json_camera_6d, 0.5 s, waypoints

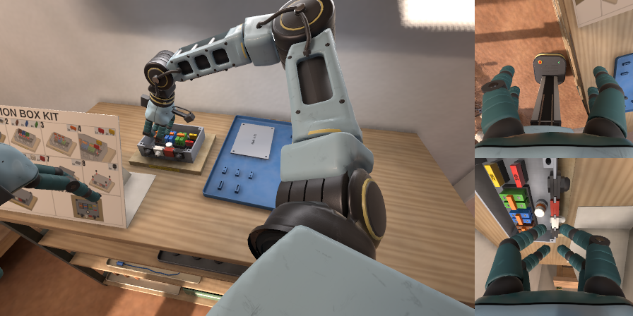R -239 -75 643, -33 56 76, -19 75 -64, 18, tips 18 -18 131, 19 16 130, -19 13 129, -19 -14 129. L -279 92 298, 0 71 71, 51 -61 61, 112, tips 19 66 131, 19 -66 131, -19 -66 131, -19 66 131. Base. Head -59 45. Camera 543, 0 -70 -71
{"right": {"position": [-0.239, -0.075, 0.643], "rotation": [0.922, 0.360, 0.141, -0.194, 0.747, -0.636], "gripper": 0.018, "thumb": [0.018, -0.018, 0.131], "index": [0.019, 0.016, 0.130], "middle": [-0.019, 0.013, 0.129], "ring": [-0.019, -0.014, 0.129]}, "left": {"position": [-0.279, 0.092, 0.298], "rotation": [-0.858, -0.364, 0.363, 0.514, -0.607, 0.606], "gripper": 0.112, "thumb": [0.019, 0.066, 0.131], "index": [0.019, -0.066, 0.131], "middle": [-0.019, -0.066, 0.131], "ring": [-0.019, 0.066, 0.131]}, "base": [0.000, 0.000, 0.000], "head": [-1.031, 0.786]}

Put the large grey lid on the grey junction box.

{"right": {"position": [-0.239, -0.091, 0.627], "rotation": [0.923, 0.359, 0.138, -0.194, 0.746, -0.637], "gripper": 0.022, "thumb": [0.018, -0.019, 0.131], "index": [0.019, 0.019, 0.131], "middle": [-0.019, 0.019, 0.131], "ring": [-0.019, -0.018, 0.131]}, "left": {"position": [-0.279, 0.092, 0.298], "rotation": [-0.858, -0.364, 0.362, 0.514, -0.608, 0.606], "gripper": 0.112, "thumb": [0.019, 0.066, 0.131], "index": [0.019, -0.066, 0.131], "middle": [-0.019, -0.066, 0.131], "ring": [-0.019, 0.066, 0.131]}, "base": [0.000, 0.000, 0.000], "head": [-1.031, 0.786]}
